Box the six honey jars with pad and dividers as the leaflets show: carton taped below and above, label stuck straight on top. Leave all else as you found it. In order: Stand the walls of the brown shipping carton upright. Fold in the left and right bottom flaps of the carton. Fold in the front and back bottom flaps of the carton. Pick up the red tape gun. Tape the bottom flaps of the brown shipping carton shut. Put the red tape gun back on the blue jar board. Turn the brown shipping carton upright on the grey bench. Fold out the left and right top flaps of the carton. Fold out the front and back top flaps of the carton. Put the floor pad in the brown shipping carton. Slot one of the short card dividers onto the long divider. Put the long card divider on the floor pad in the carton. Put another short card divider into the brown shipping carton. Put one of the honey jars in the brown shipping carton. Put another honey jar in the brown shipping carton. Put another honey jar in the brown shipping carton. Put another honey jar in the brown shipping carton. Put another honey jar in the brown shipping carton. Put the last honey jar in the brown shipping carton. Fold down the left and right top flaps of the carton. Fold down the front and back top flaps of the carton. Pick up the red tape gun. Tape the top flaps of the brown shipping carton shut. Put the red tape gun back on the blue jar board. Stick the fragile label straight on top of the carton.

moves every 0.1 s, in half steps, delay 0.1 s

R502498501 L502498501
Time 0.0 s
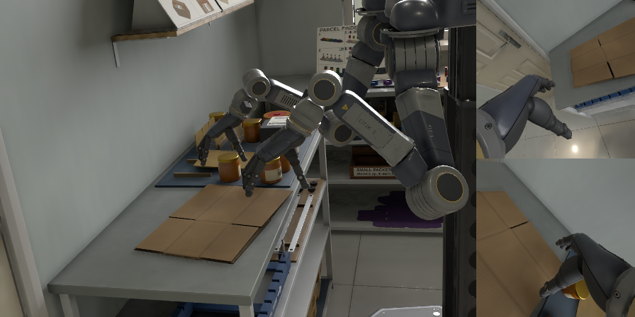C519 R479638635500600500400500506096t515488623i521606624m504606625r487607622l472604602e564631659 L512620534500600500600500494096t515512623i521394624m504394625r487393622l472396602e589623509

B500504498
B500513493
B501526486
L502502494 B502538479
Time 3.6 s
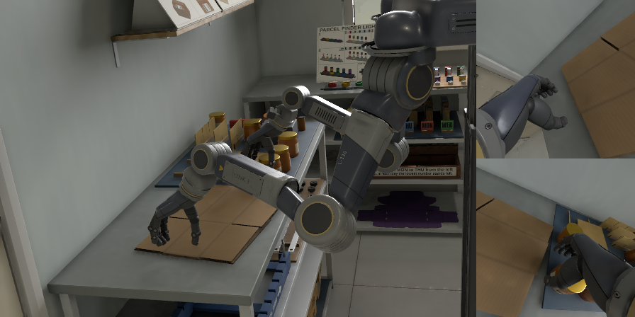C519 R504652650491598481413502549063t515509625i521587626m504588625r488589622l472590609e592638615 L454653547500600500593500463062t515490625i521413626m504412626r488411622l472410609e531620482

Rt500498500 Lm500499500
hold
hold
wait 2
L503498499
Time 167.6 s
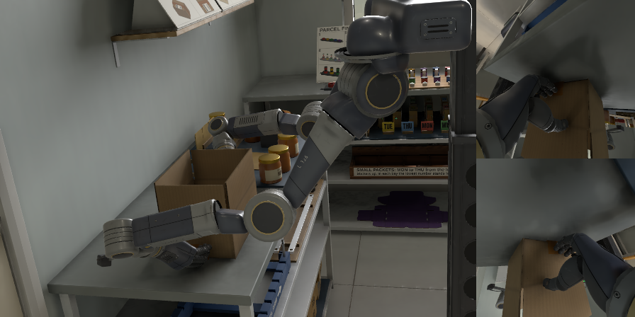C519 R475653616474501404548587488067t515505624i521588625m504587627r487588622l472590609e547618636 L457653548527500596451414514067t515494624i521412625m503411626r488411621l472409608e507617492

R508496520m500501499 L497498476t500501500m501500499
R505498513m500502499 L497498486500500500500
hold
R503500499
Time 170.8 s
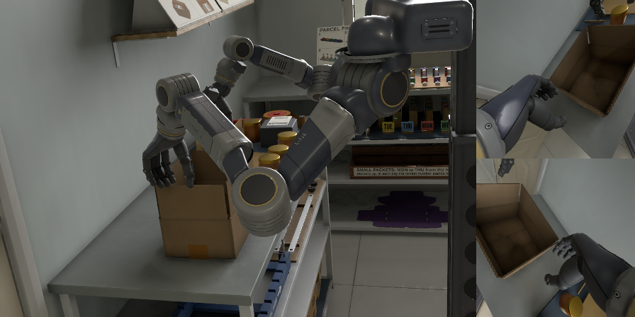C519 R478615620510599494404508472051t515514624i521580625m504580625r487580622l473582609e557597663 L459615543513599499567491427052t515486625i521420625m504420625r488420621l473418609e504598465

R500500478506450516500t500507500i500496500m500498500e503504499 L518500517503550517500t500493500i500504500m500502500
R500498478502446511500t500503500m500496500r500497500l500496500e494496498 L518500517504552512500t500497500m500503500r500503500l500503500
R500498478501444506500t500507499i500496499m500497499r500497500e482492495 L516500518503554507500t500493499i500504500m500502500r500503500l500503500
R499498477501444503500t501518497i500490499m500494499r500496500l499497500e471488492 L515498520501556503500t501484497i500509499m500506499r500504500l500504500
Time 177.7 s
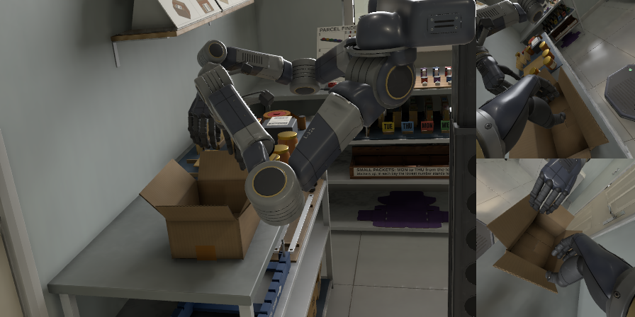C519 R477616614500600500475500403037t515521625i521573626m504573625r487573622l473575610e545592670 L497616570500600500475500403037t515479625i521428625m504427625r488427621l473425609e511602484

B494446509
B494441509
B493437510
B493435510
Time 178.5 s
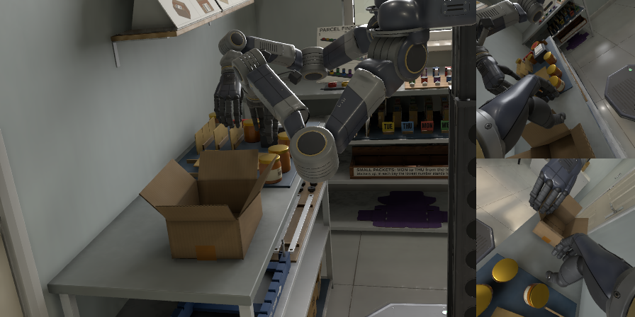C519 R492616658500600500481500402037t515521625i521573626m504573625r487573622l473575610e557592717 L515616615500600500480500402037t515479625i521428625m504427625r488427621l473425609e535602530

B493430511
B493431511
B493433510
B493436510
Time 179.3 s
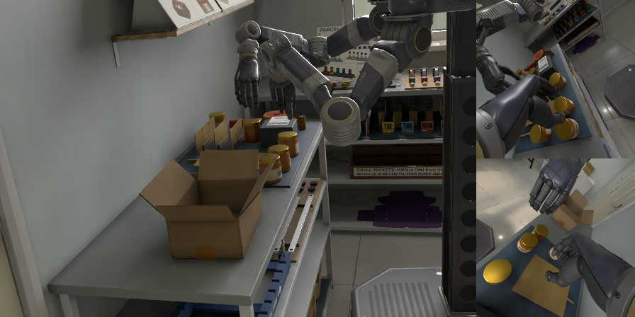C519 R506616707500600500487500401037t515521625i521573626m504573625r487573622l473575610e567592770 L531616666500600500487500401037t515479625i521428625m504427625r488427621l473425609e556602581

B495457507
B496463506
B497469505
B497475504
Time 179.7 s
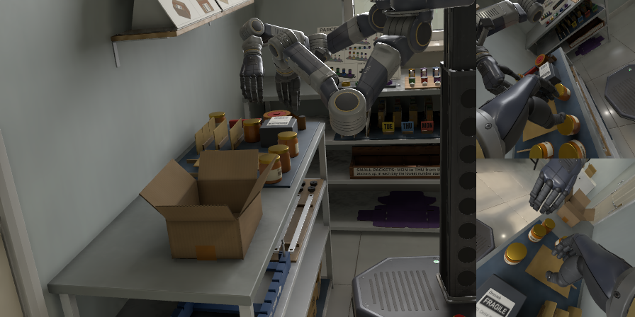C519 R510616723500600500489500401037t515521625i521573626m504573625r487573622l473575610e570592788 L537616683500600500489500401037t515479625i521428625m504427625r488427621l473425609e563602599

B498482503
B499489502
hold
hold
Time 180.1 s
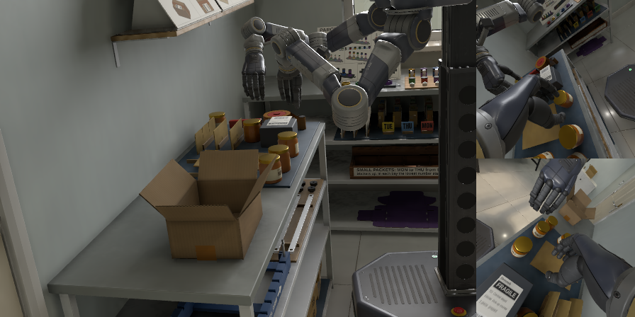C519 R512616730500600500490500400037t515521625i521573626m504573625r487573622l473575610e571592795 L538616690500600500490500401037t515479625i521428625m504427625r488427621l473425609e566602606

hold
hold
hold
hold
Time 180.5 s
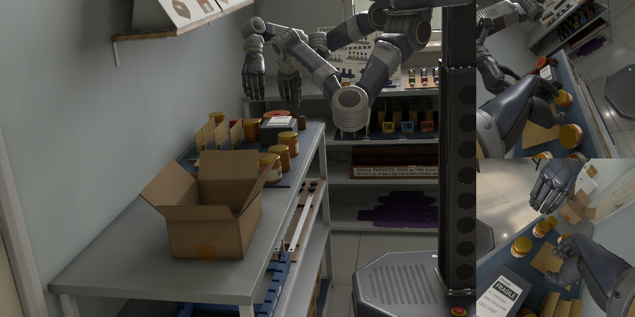C519 R512616729500600500490500400037t515521625i521573626m504573625r487573622l473575610e570592795 L538616689500600500490500401037t515479625i521428625m504427625r488427621l473425609e566602606

Lt500501500i500498501m500500501
Lt499507501i500490502m500495502r500505498l500501500
Lt499519501i501481502m500484502r501521487l503515496
Lt500527499i502473498m501474500r502532467l506532481
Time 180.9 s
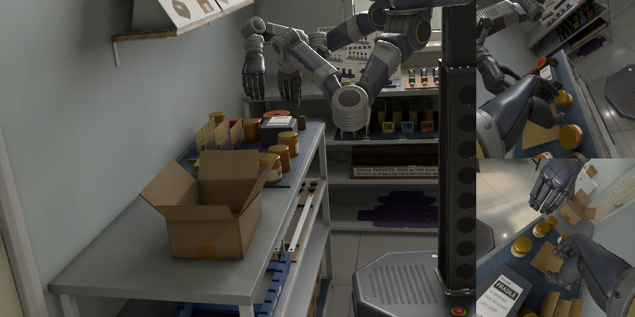C519 R512616730500600500490500400037t515521625i521573626m504573625r487573622l473575610e571592795 L538616690500600500490500401042t515481625i521424627m504426626r488428621l473425609e566602606

Lt500525497m502474498r502524457l506532463
Li502487497m502483498r501510465l504517459
Ll501504475
hold
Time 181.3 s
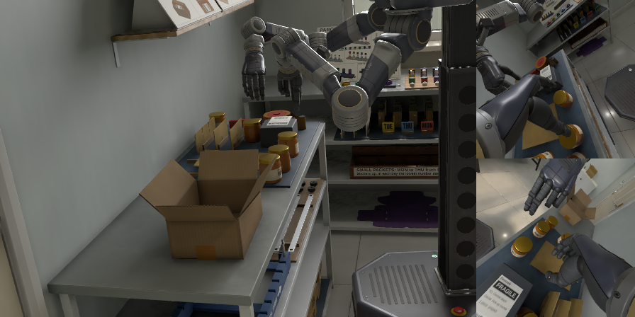C519 R512616730500600500490500400037t515521625i521573626m504573625r487573622l473575610e571592795 L538616690500600500490500401096t515511623i523396625m506396625r490460575l479462572e566602606

Lr500500498l500500498
Ri500501500 Lr500500498l500500498
Rt499493501i500510502m500505501r500495498l500499499 Lr500500498
Rt499481501i501521501m501516502r501481487l503485496 Lr500500498l500500498
Rt500472499i502524499m502526501r502470467l505470482 Lr500500498
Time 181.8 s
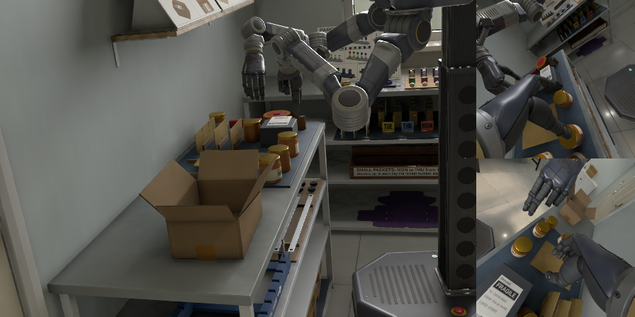C519 R512616730500600500490500400041t515519625i521576626m504574626r487572621l473575609e571592795 L538616690500600500490500401096t515513623i524394624m507394625r490460568l479461562e566602606

Rt500475497i502521497m502526499r502475454l506467460 Ll500500498
Rm501517498r502489462l504482461 Lr500499499
Ri501506498l501496475
hold
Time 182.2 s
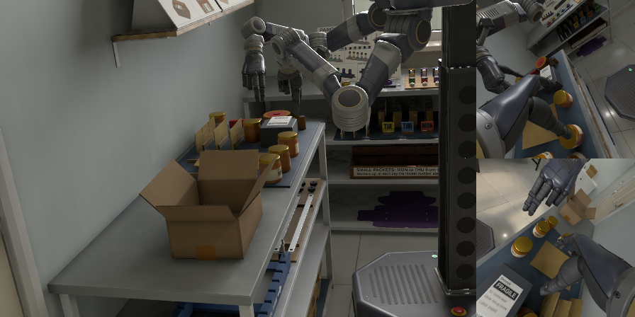C519 R512616730500600500490500400096t515490623i523604625m506604626r490540573l479538571e571592795 L538616690500600500490500401096t515513623i524394624m507394625r490460566l478461560e566602606

Ri500501500r500500498
Rl500500498
Rl500500498
Rt500505501i500495501m500498500l500501497 L500500500t501498500i500504501m500502500
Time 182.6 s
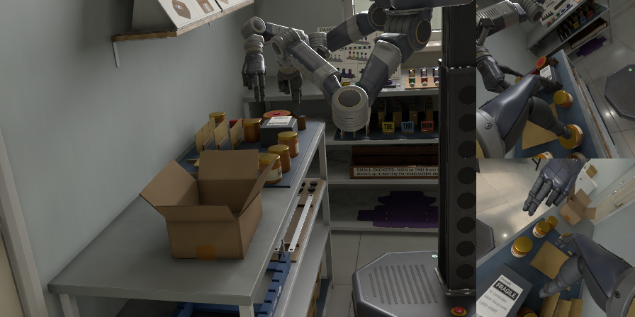C519 R512616730500600500490500400096t515488623i524606624m506606625r490540567l479539562e571592795 L538616690500600500490500401096t515513623i524394624m507394625r490460566l478461559e566602606

R486530500485506504500t500510501i500488501m500490500 L472512502501484498500t501497501
R461570500466516508500t500510501i500492501m500488500l500500499 L432530507503460495500t500486504i499510503m500508501r500500498l501499499
R446596502454522510500t500513501i500489500m500488500 L409540508505448493500t500493501i500505500m500505500r501500500l501500500
R444600500452524511500t500513500i500489500m500488500 L404542509505446493500t500496500i500504500m500505500r500500501e496510517
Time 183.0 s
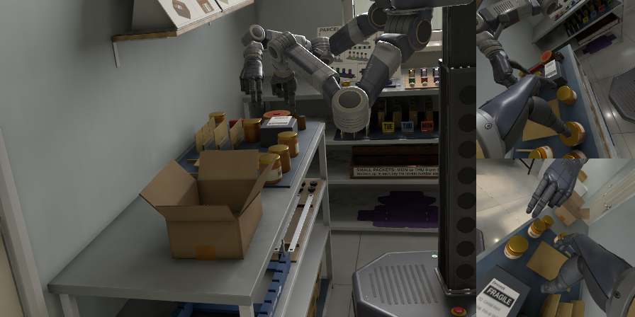C519 R507623729497599488485488402085t515497624i524596626m506597625r490540566l479539560e574600794 L531620690502600501504501400095t515508624i524399626m507397625r490460566l479461559e566604607

R445600499453524512500t500512500i500489500m500488500 L404540509505446493500m500504500r500500501l500500501e490506518
R446600497453524512500t500511500i500489500m500488500 L405540508506444495500t500498500i500504500m500506500e489508524
R465572498467518509500t500511500i500489500m500488500 L405540508505444496500t500493499i500503500e486508527
R488530499487508505500t500510500i500489500m500488500 L405542508503444495500t500492499i500505500m500506500e480504532
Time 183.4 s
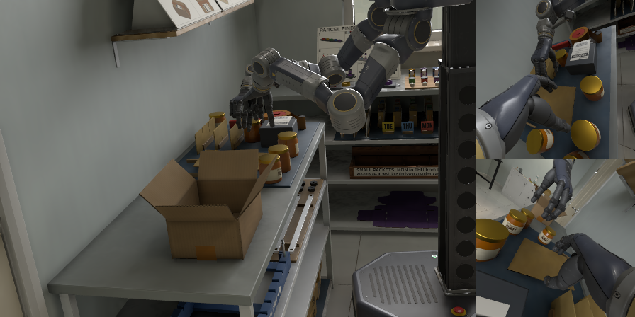C519 R494645728485588455471452417056t515512625i524582626m506582625r490540566l479539560e582615785 L509629693507600506544503410083t515502625i524404626m506404625r490460566l479461560e564606612

Rt500508500i500494500m500495500 L407540509505444496500t500491500i500510500m500505500e477500537
Rt500502500i500495500m500496500 L407540509505446496500t500496500i500510500m500506500e475496541
Ri500499500m500499500 L405540508505446496500t500497500i500510500m500511500e470492547
Rt501508499i500494499m500494499r500500498l500500499 L404540509505444496500t500496500i500504500m500506500e466488554
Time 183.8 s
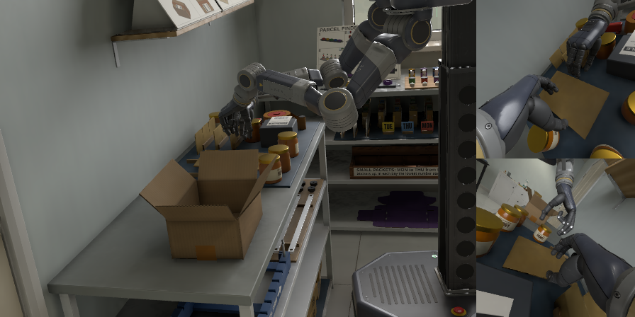C519 R492649728481585450469447421035t515522625i524572626m506572626r490540566l479539560e583617783 L488639695508599513577502436065t515493625i524415626m506411625r490460566l479461560e560605619

Rt501502500i500498500m500499500r500500499l501500500 L404540509505444496500t500490500i500504500m500507500
R502498501t500501500i501500500 L407538509503444495500t500490500i500505500m500505500
Ri500502500r500500501 L437526508502460497500t500497500i500505500m500505500
L475508505502484501500i500502500m500501500
